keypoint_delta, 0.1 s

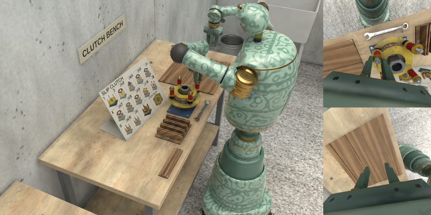R 317 1057 1946, 0 100 0, 81 0 -58, 43. L 202 1111 1616, 0 100 0, -80 0 -61, 25. Base. Camera 1273, 0 63 78, 100 1 0

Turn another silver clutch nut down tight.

R500500500 L501500500515500486483500512
